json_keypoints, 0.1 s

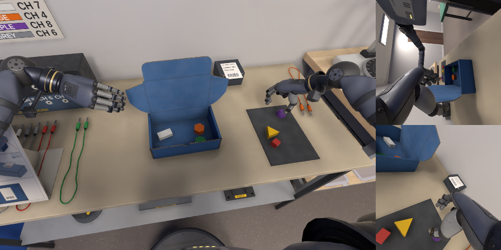R 533 -420 98, -1 0 -100, 83 56 0, 54, tips 15 12 124, 23 81 125, 6 81 126, -10 40 66, -21 39 60. L 546 160 199, 39 -60 -69, 74 65 -15, 65, tips 15 -7 124, 21 -87 126, 4 -87 126, -13 -87 122, -28 -89 109. Camera 122 -11 617, 58 -9 -81, -15 -99 0
{"right": {"points": [534.3, -420.1, 217.7, 502.6, -440.6, 97.9, 564.1, -398.7, 97.6], "thumb": [15.0, 11.8, 124.4], "index": [23.4, 81.1, 125.3], "middle": [6.2, 81.2, 125.5], "ring": [-10.0, 39.8, 66.3], "little": [-21.2, 38.7, 59.9]}, "left": {"points": [499.0, 232.5, 282.2, 577.7, 187.6, 192.8, 514.7, 132.3, 205.2], "thumb": [14.7, -6.9, 124.1], "index": [20.7, -86.5, 125.6], "middle": [4.0, -86.8, 125.5], "ring": [-12.8, -86.8, 121.6], "little": [-27.8, -89.1, 109.0]}}

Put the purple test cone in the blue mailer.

{"right": {"points": [544.8, -471.4, 211.6, 512.4, -489.3, 91.5, 577.3, -452.9, 91.6], "thumb": [15.0, 11.3, 124.4], "index": [23.3, 81.2, 125.3], "ring": [-10.0, 39.7, 65.8], "little": [-21.0, 38.6, 60.0]}, "left": {"points": [499.2, 232.5, 282.1, 577.9, 187.7, 192.6, 514.8, 132.3, 205.2], "thumb": [14.8, -6.9, 124.1], "index": [20.7, -86.7, 125.6], "middle": [4.0, -87.0, 125.5], "ring": [-13.0, -86.5, 121.3], "little": [-27.9, -89.1, 108.9]}}
